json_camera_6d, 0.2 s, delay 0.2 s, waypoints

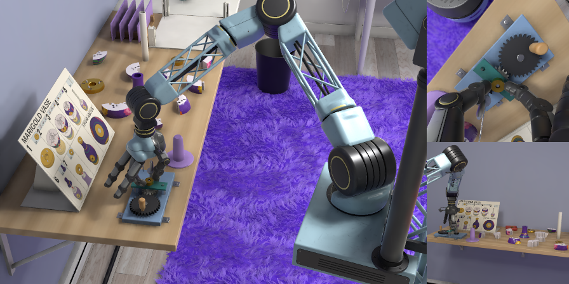R -202 111 2024, 0 80 60, -83 33 -44, 23, tips 0 -24 176, 30 123 159, 0 22 179, -30 124 157. Base. Camera 1388, 0 -80 -60
{"arm": {"position": [-0.202, 0.111, 2.024], "rotation": [0.552, 0.502, -0.666, -0.834, 0.333, -0.440], "gripper": 0.023, "thumb": [0.000, -0.024, 0.176], "index": [0.030, 0.123, 0.159], "middle": [0.000, 0.022, 0.179], "ring": [-0.030, 0.124, 0.157]}, "base": [0.000, 0.000, 0.000]}

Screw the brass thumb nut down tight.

{"arm": {"position": [-0.201, 0.112, 2.024], "rotation": [0.145, 0.594, -0.791, -0.989, 0.088, -0.116], "gripper": 0.006, "thumb": [0.000, -0.012, 0.171], "index": [0.030, 0.112, 0.167], "middle": [0.000, 0.002, 0.170], "ring": [-0.030, 0.113, 0.166]}, "base": [0.000, 0.000, 0.000]}
